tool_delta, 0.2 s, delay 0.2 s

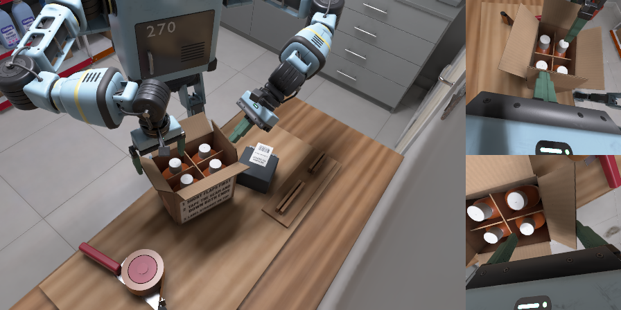R -137 704 529, 0 100 -1, -83 -1 -56, 110. L 57 675 594, -59 70 -40, -56 1 83, 0. Base. Camera 938, 6 78 62, 100 -8 0

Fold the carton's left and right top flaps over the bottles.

R500460479500500500499 L511501537500500500500 B500500500
